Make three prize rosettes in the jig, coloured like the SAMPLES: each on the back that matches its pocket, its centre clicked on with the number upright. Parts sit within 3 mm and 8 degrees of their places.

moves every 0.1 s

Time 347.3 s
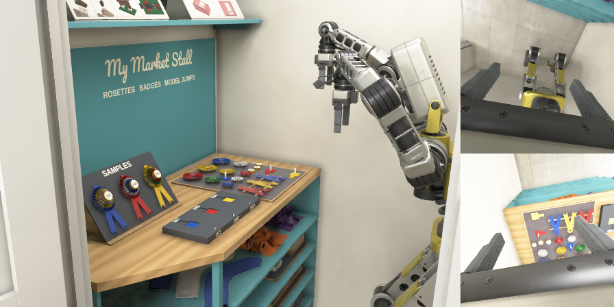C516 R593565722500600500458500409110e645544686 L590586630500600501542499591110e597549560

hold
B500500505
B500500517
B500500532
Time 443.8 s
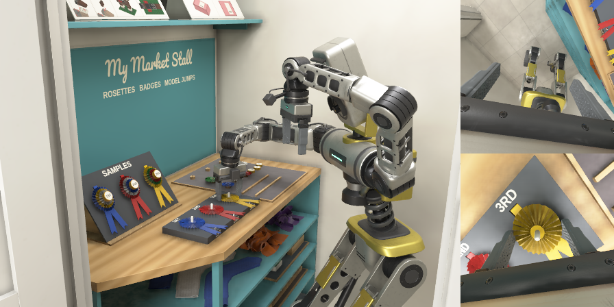C516 R498659663497600506585500552074e533609723 L543586569500600501477499597110e592549519

R500500500500500500516
hold
hold
hold
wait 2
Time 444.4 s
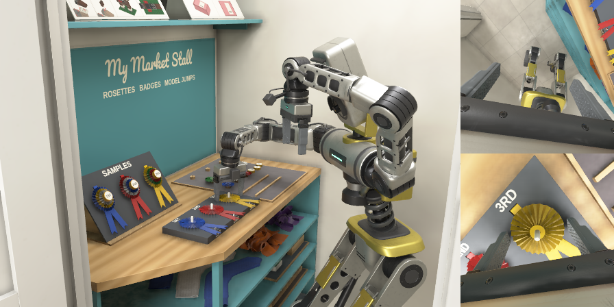C516 R498659663497600506585500552090e533609723 L543586569500600501477499597110e592549520

R500491500
R500481502
R500473510
R499471521
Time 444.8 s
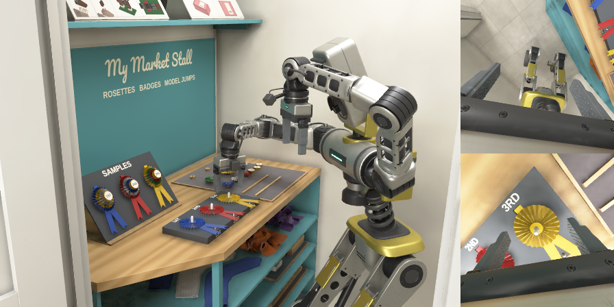C516 R498650666496600506585500552090e534607724 L543586569500600501477499597110e592549520

R499479535499500499500
R499490547
R499498553
R499501553499500500500
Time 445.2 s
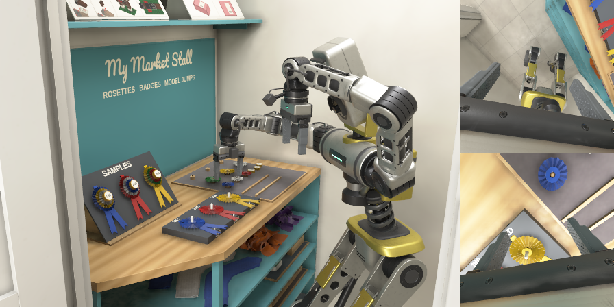C516 R497646687497600504585500552090e546605734 L543586569500600501477499597110e592549519

R499502552
R499503553500500499500
R498503553500500499500
R498502553499500500500
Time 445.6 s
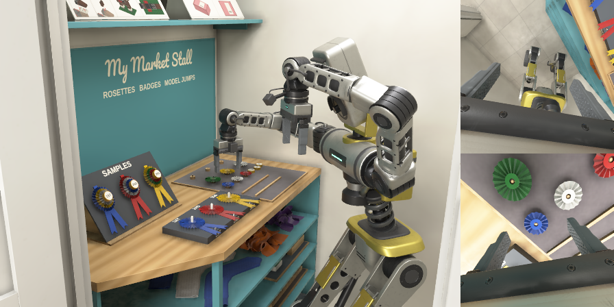C516 R497647710498600503585500552090e559605741 L543586569500600501477499597110e592549519

R499502553499500500500
R499503552
R499503551500500499500
R499503549
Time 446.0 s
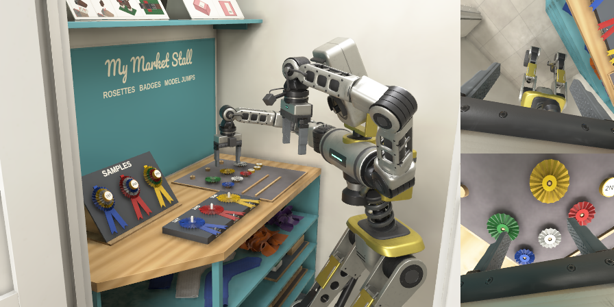C516 R497648733499600501585500552090e567604744 L543586569500600501477499597110e592549519

R499504543499500500500
R499506535
R499508522500500500500
R500510511500500499500
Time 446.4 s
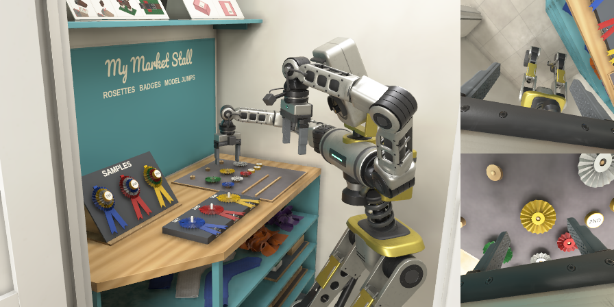C516 R496651747500600500585500552090e568604744 L543586569500600501477499597110e592549519

R500507504
hold
hold
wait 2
R500509500500500500488
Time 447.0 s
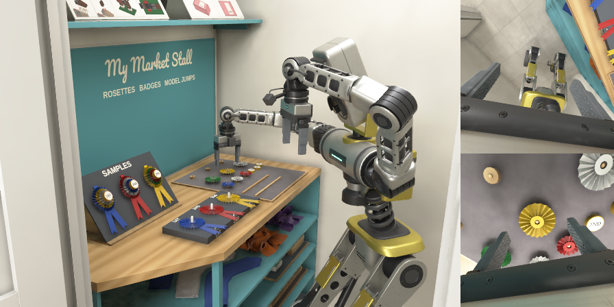C516 R496652747500600500585500552090e568604744 L543586569500600501477499597110e592549520

R500518500
R500520500
R500516500
R500509500
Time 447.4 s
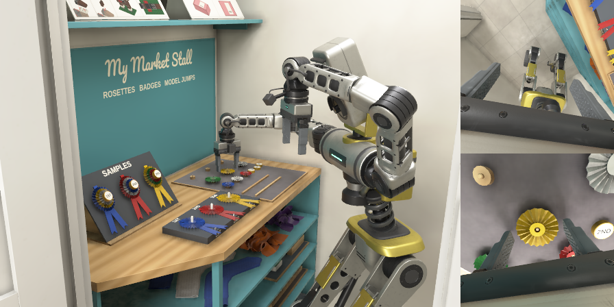C516 R496660747500600500585500552078e568605744 L543586569500600501477499597110e592549520

hold
hold
hold
R500500500500500500479
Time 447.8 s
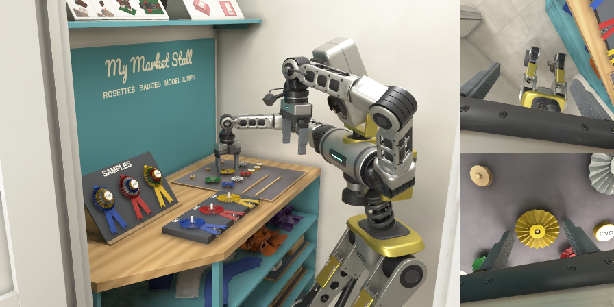C516 R496660747500600500585500552073e568605744 L543586569500600501477499597110e592549520

hold
hold
hold
hold
hold
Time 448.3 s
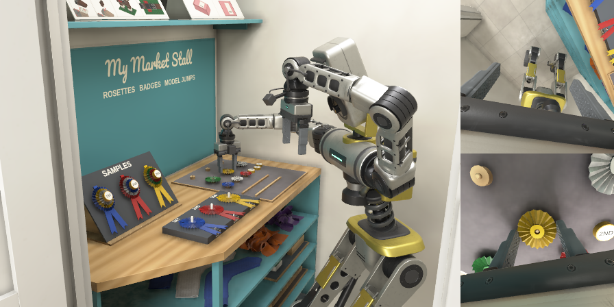C516 R496660747500600500585500552058e568605744 L543586569500600501477499597110e592549520

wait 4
R500499500
R500491500
R499482499
R498474490
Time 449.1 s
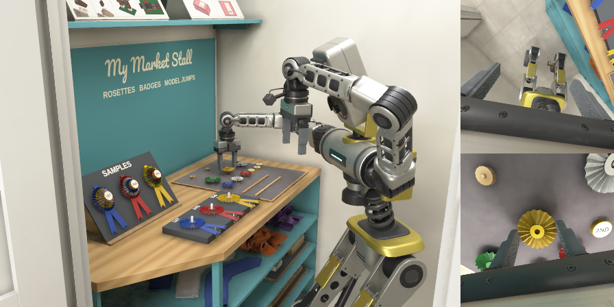C516 R496656747500600500585500552058e568604744 L543586569500600501477499597110e592549520

R496471479
R493478465
R491489454
R490495449
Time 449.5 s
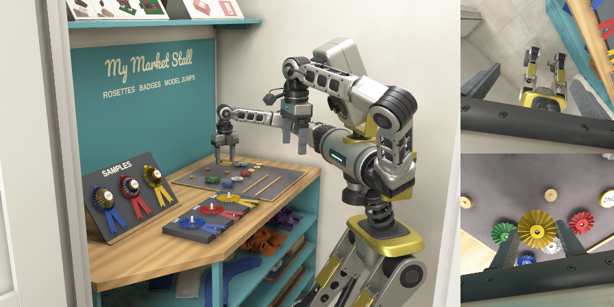C516 R493647732500600500585500552058e564605743 L543586569500600501477499597110e592549520

R490498448
R490500448
R490501449
R490500449
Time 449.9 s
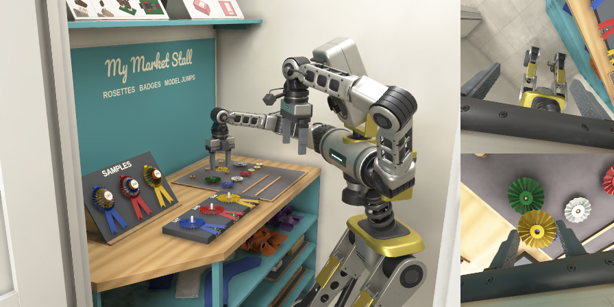C516 R489647710500600500585500552058e553607738 L543586569500600501477499597110e592549520

R490499448e471501484
R489499448e470498481
R490500449e470500478
R490500449e470502475
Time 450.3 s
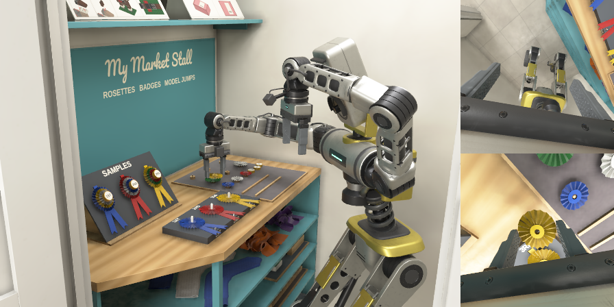C516 R484646686500600500585500552058e540607730 L543586569500600501477499597110e592549520

R490500449e470502472
R490500449e471501469
R490499448e472503465
R490499448e473501462
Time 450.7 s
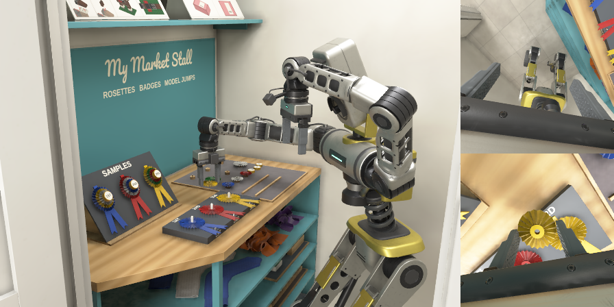C516 R479646663500600500585500552058e526608715 L543586569500600501477499597110e592549520

R490501449
R489500449
R490499449
R490500449
